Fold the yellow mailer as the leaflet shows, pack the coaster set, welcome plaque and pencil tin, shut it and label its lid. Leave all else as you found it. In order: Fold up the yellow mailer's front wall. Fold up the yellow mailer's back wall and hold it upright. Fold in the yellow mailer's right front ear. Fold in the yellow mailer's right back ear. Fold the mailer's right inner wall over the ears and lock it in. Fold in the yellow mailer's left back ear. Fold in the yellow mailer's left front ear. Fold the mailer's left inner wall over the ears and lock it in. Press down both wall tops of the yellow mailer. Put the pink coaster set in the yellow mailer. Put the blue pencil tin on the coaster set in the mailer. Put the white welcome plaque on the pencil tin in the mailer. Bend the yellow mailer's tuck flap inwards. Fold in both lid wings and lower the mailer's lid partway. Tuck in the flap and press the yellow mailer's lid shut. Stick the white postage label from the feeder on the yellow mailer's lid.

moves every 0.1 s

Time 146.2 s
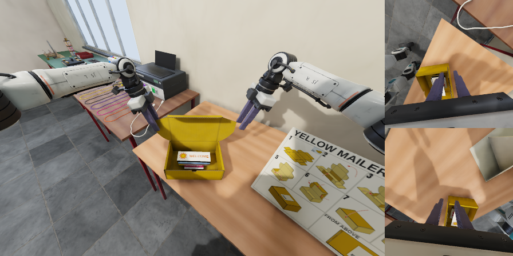C542 R553595362474597500500500400036e598538292 L461598362526597500501500600031e407528297

R478510500
R484507500
R492504500
hold
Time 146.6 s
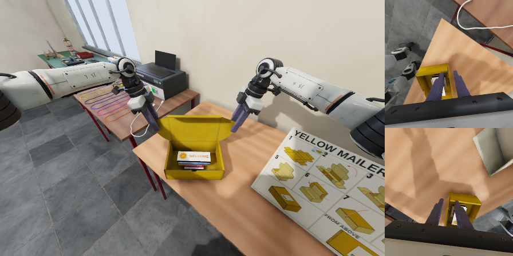C542 R546598362475597500499500400036e595540294 L461598362526597500501500600031e407528297

hold
R500500501500500500464 L500500500500500500470
hold
R500500500
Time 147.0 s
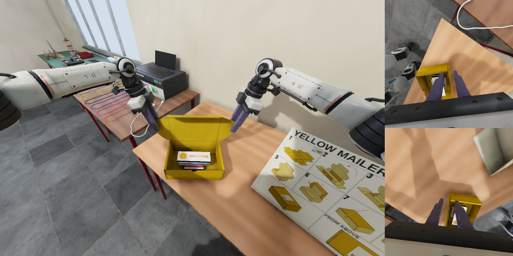C542 R546598362475597500499500400036e594540294 L461598362526597500501500600029e407528297

hold
hold
hold
hold
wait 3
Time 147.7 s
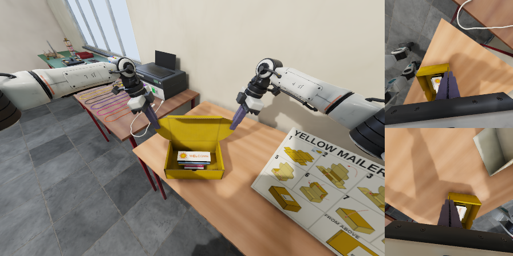C542 R546598362475597500500500400002e595540294 L461598362526597500501500600002e407528297

R500500496500509500500 L501500496500492500500
R500500490500518500500 L502500491500483500500
R499499485500524500500 L503500486500477500500
R497499484500529500500 L505500484499472500500
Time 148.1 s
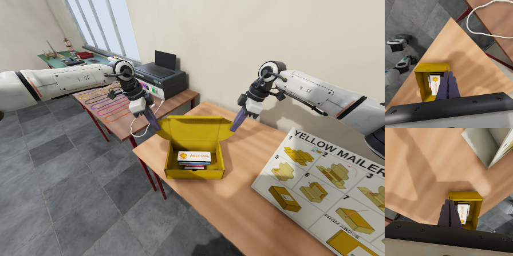C542 R546598359475597505481500402002e602541290 L461598360526597505483499599002e401526293

R495500483500533500500 L507500483499467500500
R492500481500536501500 L510500482499465500500e494484493
R490499481499539500500 L513500483499463500500
R487499484499539500500 L515500484498462500500
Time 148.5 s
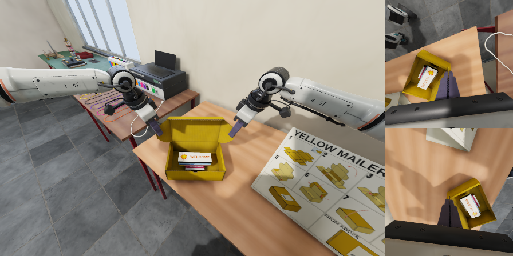C542 R544598351481597518435501424002e609541285 L465598352520596517437499578002e397520289

R486500487499538500500 L517500487499462500500
R485500489500537500500e488495509 L518500489499464500500
R485499492500535500500e483495512 L517500492499467500500
R486499495500531500500e481495513 L516500494499470500500
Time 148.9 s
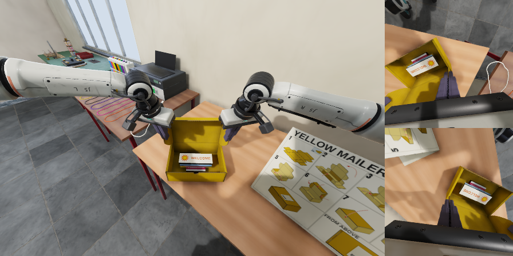C542 R537598345495597526402500480002e604539289 L473598346507596526403500526002e405514293

R488499497500525500500e482498511 L514500496499475500500
R491500498501520500500e484501509 L511501497500481500500
R494502496505511500500e495500503 L506503496504489500500
R498505493510503500500e507503496 L501506493509497500500e500502499
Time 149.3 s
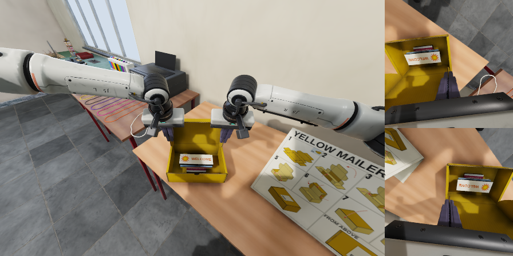C542 R533599343503596527400500510002e599539292 L477599345499596528400500497002e413512295

R500508490514499499500 L499509490513501500500e494495496
R500510489516499499500 L498511488516501500500
R500513487519499498500 L498514487518501500500
R500514487520499498500 L499516488519501500500
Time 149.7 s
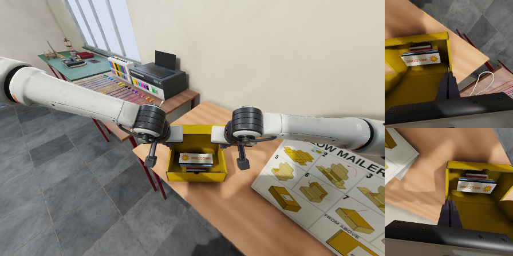C542 R533603338503585552400498509002e604543288 L477603340500585553400501498002e411511294

R501515489520499498500 L499518488520501500500
R500515491520499498500 L499518489519501500500
R500512493515500498500e494514501 L499514493514500499500
R498508496510500499500e492500506 L500510496509500499500
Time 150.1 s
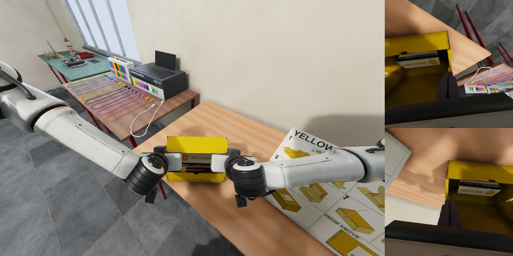C542 R533609334503568573400497507002e605552286 L477609335501567574400502499002e417521300

R491508496508499500500e479475519 L500509498507500500500e512513506
R495508496508499500500e459444530 L500509497507500500500
R500508498508499498500e441432530 L501510497508501500500e517514507
R503508499509499498500e430447522 L502511497509502501500e540501508
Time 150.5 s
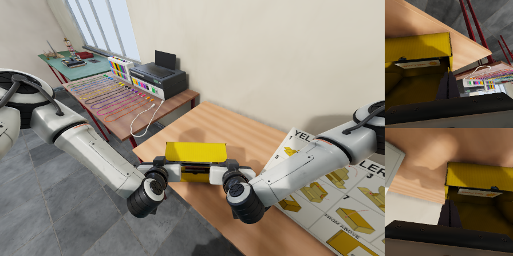C542 R532613332503555583400496506002e588533297 L476612334501555584400503499002e423528302

R503505500506499498500e449471512 L502508499506502501500e538490505
Re480488503 Le516491501
hold
R499499501500500500500
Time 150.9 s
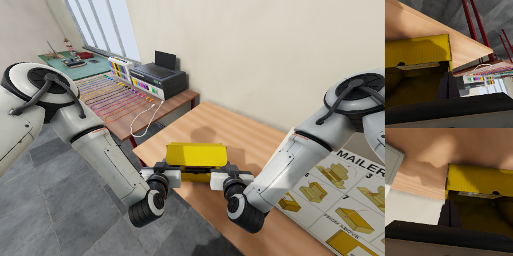C542 R533615332503550587400497505002e575526300 L477614333502549587400502500002e433526304

hold
R500499501500500500524
hold
hold
hold
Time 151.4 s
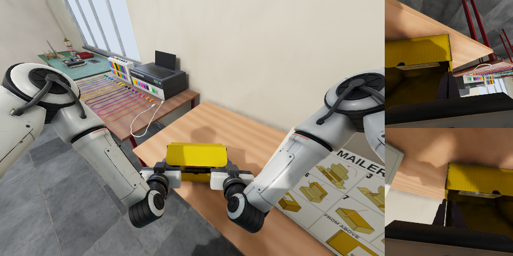C542 R533614332503550587400497505026e575526300 L477614333502549587400502501002e433526304

L500502500499500500500
R500501500
hold
R500500494498500500500
R500498486495499499500e507497498
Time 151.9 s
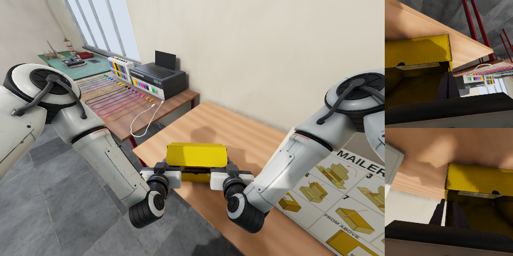C542 R533615331503551586400497505026e575526300 L477614333502549587400502501002e434526304

R500495477492499499500e515499496
R500494470490499499500
R500495472491498499500
R500497479493499499500
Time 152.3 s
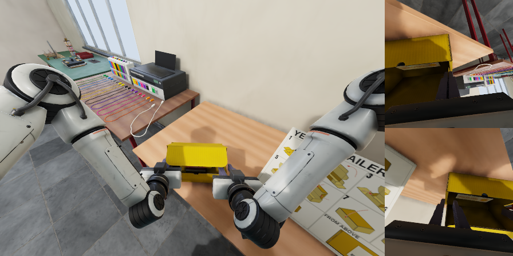C542 R533612319502562579400500503026e581524298 L477614333502549587400502501002e434526304

R508498489491500497500
R518499497488501494500
R527499500483495496500e545463472
R534497500478487500500e570454448
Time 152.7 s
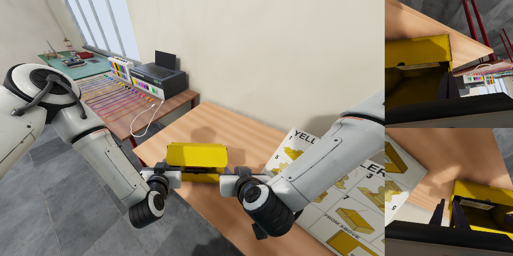C542 R540611316505575566400507500026e592513292 L477614333502549587400503501002e434526304

R530490499481482503540e570462436
R517479503489478502500e555478439
R507473507494476499500e535486452
R501473508493477497500e515484468
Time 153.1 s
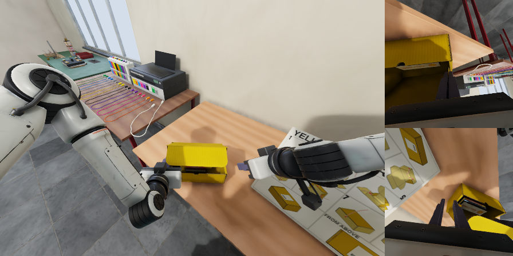C542 R549603318486587548405502468026e617501266 L477614333502549587400502501002e433526304

R500474508490479496500e504485481
R499473508489480496500e504497491
R498473508489479495500e506510501
R497474507489477495500e502516511
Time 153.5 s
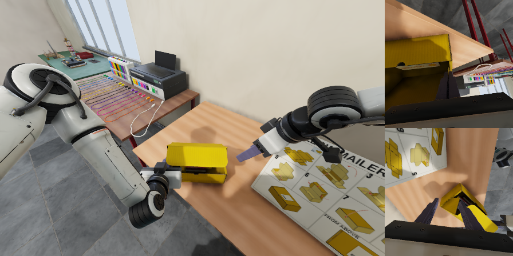C542 R549591322479594529420501440066e619500262 L477614333502549587400502501002e434526304

R493473507488475495500e495515521
R483476507490475496500e483506528
R469487507495476497500
R459496507499478498500
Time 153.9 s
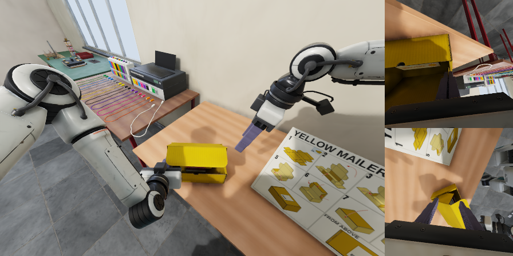C542 R541581325479597508447495415066e613503273 L477614333502549587400502501002e434526304

R456501506501480498500
R455504506502482499500
R455504506502483500500
R456504506502483500500e464501521
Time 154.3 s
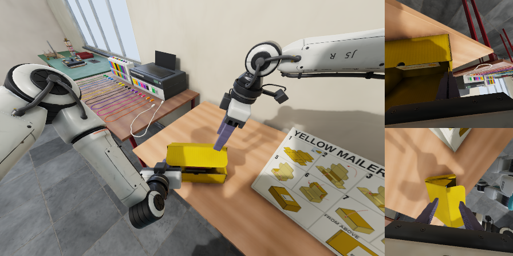C542 R524582327479598503471497404066e597503285 L477614333502549587400502501002e434526304

R456505505502482500500
R463510505502485500500
R477520504502491500500
R489525502501496500500
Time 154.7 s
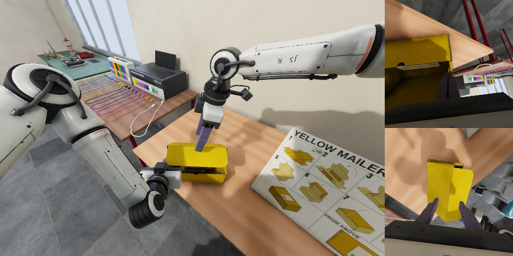C542 R506587329480598501496500400066e583506292 L477614333502549587400502501002e434526304

R496522501
R500515500
R501507500
hold
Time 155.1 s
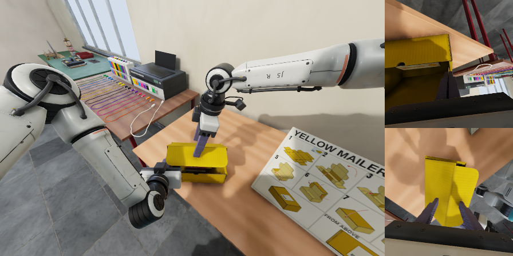C542 R505594329480598500497500400066e582510294 L477614333502549587400502501002e434526304

hold
L499502501499500500524
hold
hold
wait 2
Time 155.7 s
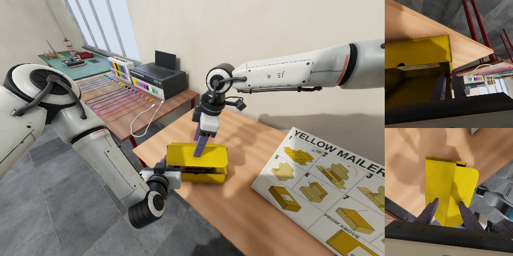C542 R505594329480598500497500400066e582510294 L477614333502549587400502501019e433526304

hold
L500499500
L499498494498500500500
L499497486495500501500e491497499
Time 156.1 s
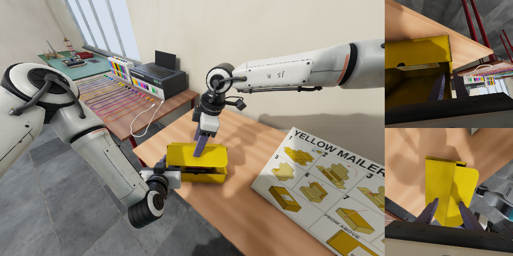C542 R505594329480598500497500400066e582510294 L477614332502551586400502501026e433526304

L498495476492501502500e483498498
L497495469490502502500
L498495473491501501500
L498497481493500502500
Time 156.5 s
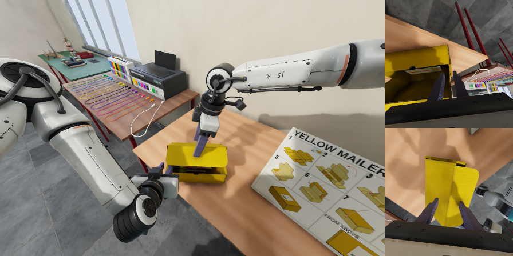C542 R505594329480598500497500400066e582510294 L476612321502562578400501502026e427524303

L490498490491500505500
L480498498487500507500
L471499504483506504500e445463472
L465499506481513498500e421460451
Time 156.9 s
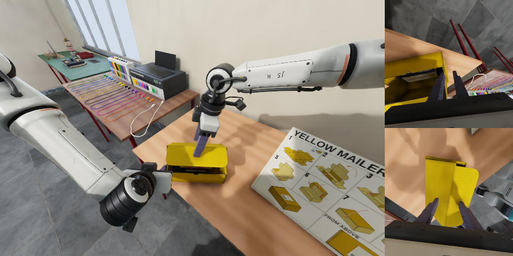C542 R505594329479598500497500400066e582510294 L468611319500576565400494507026e413513296

L470497513482512494500e425472445
L484495528484505492500e453492461
L495494541485500492500e477504482
L499494544484498493500e492509498
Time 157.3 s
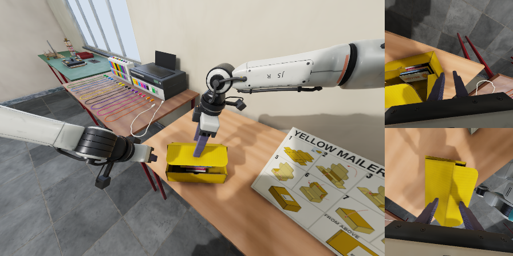C542 R505594329480598500497500400066e582510294 L459609331514589544402508516026e391507279

L499495542483498493500e500516508
L500495541483498493500e504525515
L501496542483497493524e514526522
L505502541484498494500
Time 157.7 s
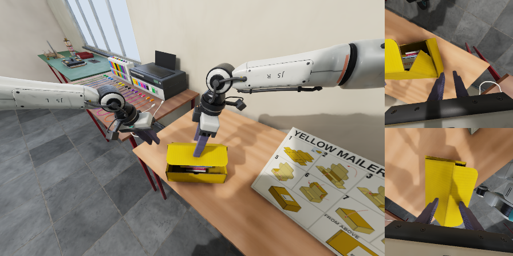C542 R505594329480598501497500400066e582510294 L458607350523595520403522507026e394516286

L510506540487500494500
R500500500 L514510537490501495500
L516513533493501496500
L522515527495500496500
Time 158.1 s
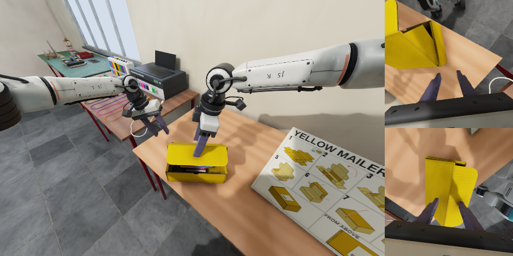C542 R505594329480598500497500400066e582509294 L464611365531595502405531504050e411529298

L531517516497500497500
L540517506499500499500
L543516500
L544515497
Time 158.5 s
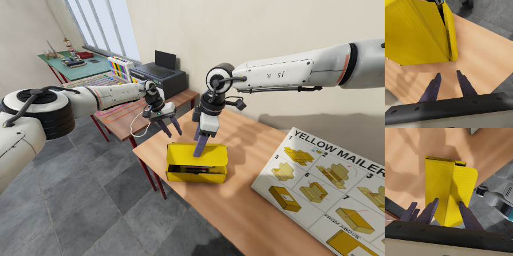C542 R505594329480598500497500400066e582510294 L481618369534594498406534503050e428537304

L544515496
L543515494
L537513491
L528511489
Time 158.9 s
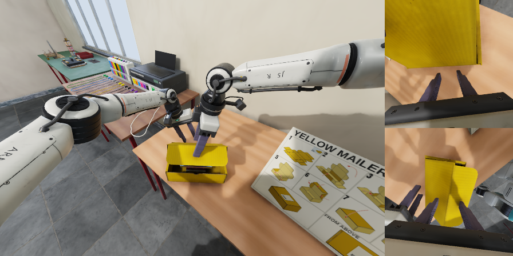C542 R505594329480598500497500400066e582510294 L500625366534594499406534503050e440541305

L514507488
L503504489
L498501494
hold
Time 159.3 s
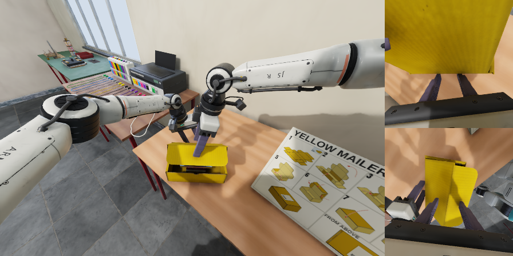C542 R505594329480598500497500400066e582510294 L503627362534594499406534503050e438540305

hold
R502505503
R503510505
R503513507
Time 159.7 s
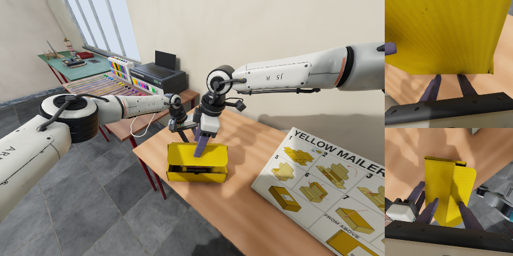C542 R505596330480598500497500400066e583511294 L503627362534594499406534503050e438540305

R502515507502501500500
R501517505505501500500
R501517503508500500500
R500517501509500500500e499493498
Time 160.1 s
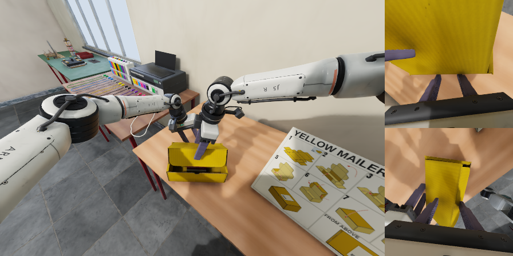C542 R506602332479598505496504400066e583513295 L503627362534594500406534503050e438540305

R500517499509500499500e497492498
R500516497508499499500
R500516496507500500500
R500516496504500500500
